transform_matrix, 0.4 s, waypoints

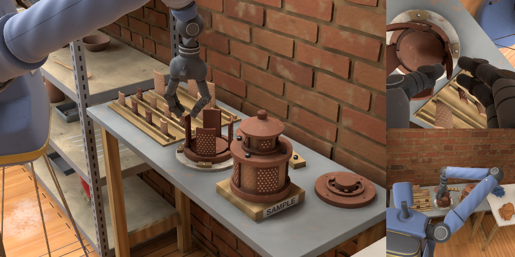R 586 -131 150, -6 5 -100, -89 44 8, 19, tips 0 -22 177, 15 20 178, -15 21 178. Base. Camera 332 -1576 826, 16 88 -45, 98 -20 -3
matrix: -0.445 -0.893 -0.061 0.586 -0.895 0.443 0.049 -0.131 -0.017 0.077 -0.997 0.150; gripper: 0.019; thumb: 0.000 -0.022 0.177; index: 0.015 0.020 0.178; middle: -0.015 0.021 0.178
base: 0.000 0.000 0.000

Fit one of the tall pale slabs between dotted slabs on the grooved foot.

matrix: -0.773 -0.633 -0.040 0.602 -0.635 0.770 0.066 -0.097 -0.012 0.076 -0.997 0.181; middle: -0.015 0.020 0.178
